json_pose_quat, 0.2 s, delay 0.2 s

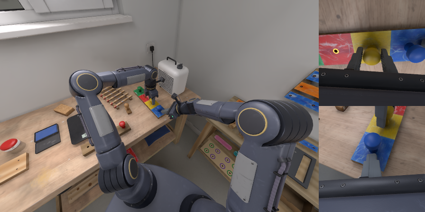R 460 182 33, 6 77 -64, 100 -8 1, 0. L 509 289 43, 0 0 -100, -62 -78 0, 38. Base. Camera 45 32 575, 62 26 -74, 39 -92 0
{"right": {"position": [0.460, 0.182, 0.033], "rotation": [0.287, -0.663, -0.615, -0.315], "gripper": 0.000}, "left": {"position": [0.509, 0.289, 0.043], "rotation": [0.001, -0.945, 0.328, -0.002], "gripper": 0.038}, "base": [0.000, 0.000, 0.000]}

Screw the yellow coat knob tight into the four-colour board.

{"right": {"position": [0.459, 0.181, 0.029], "rotation": [0.285, -0.665, -0.616, -0.311]}, "left": {"rotation": [0.001, -0.931, 0.364, -0.002], "gripper": 0.000}}
